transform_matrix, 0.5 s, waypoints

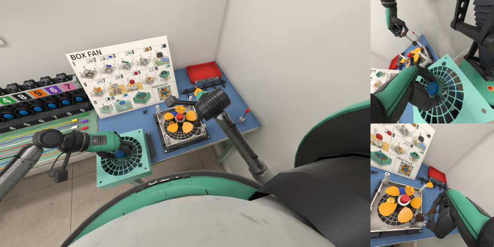R 357 -155 967, 1 0 -100, 94 -35 1, 2, tips 18 33 106, 18 58 109, 6 44 66, -10 40 58, -21 40 53. L 307 179 884, 0 -1 -100, -7 100 -1, 42, tips 15 -21 124, 24 -77 126, 6 -78 125, -10 -41 63, -21 -39 57. Base. Head -15 59. Camera 73 -18 1421, 49 -13 -86, -26 -97 0
right matrix: 0.347 0.938 0.012 0.357 0.938 -0.347 -0.001 -0.155 0.003 0.011 -1.000 0.967; gripper: 0.002; thumb: 0.018 0.033 0.106; index: 0.018 0.058 0.109; middle: 0.006 0.044 0.066; ring: -0.010 0.040 0.058; little: -0.021 0.040 0.053
left matrix: -0.997 -0.074 0.004 0.307 -0.074 0.997 -0.010 0.179 -0.003 -0.011 -1.000 0.884; gripper: 0.042; thumb: 0.015 -0.021 0.124; index: 0.024 -0.077 0.126; middle: 0.006 -0.078 0.125; ring: -0.010 -0.041 0.063; little: -0.021 -0.039 0.057
base: 0.000 0.000 0.000
head: -0.262 1.025

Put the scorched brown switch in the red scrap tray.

right matrix: 0.348 0.938 0.008 0.434 0.938 -0.348 -0.001 -0.178 0.002 0.007 -1.000 1.013; gripper: 0.000; thumb: 0.018 0.038 0.104; index: 0.020 0.051 0.105; middle: 0.006 0.045 0.064; ring: -0.010 0.042 0.057; little: -0.021 0.041 0.052
left matrix: -0.999 0.038 0.001 0.318 0.038 0.999 -0.013 0.154 -0.002 -0.013 -1.000 0.941; gripper: 0.052; thumb: 0.015 -0.014 0.124; index: 0.024 -0.080 0.125; middle: 0.006 -0.080 0.125; ring: -0.010 -0.041 0.065; little: -0.021 -0.039 0.059
